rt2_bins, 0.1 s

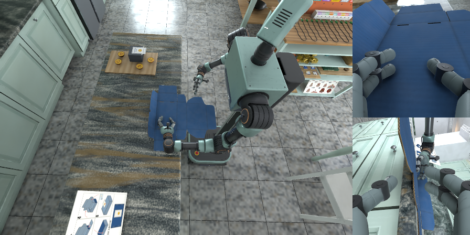R 239 -223 886, 29 96 -3, 10 0 100, 37, tips 0 -27 145, 12 26 147, -12 26 146. L 462 43 898, 13 -94 -32, -98 -8 -16, 43, tips 0 31 145, 12 -29 146, -12 -30 146. Base. Camera 411 539 1910, -2 -45 -89, -100 -2 3

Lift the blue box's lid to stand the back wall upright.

0 126 141 127 128 124 129 180 128 128 128 128 128 128 128 128 128 128 128 128 128 128 128 164 128 128 128 128 128 128 128 128 128 128 128 128
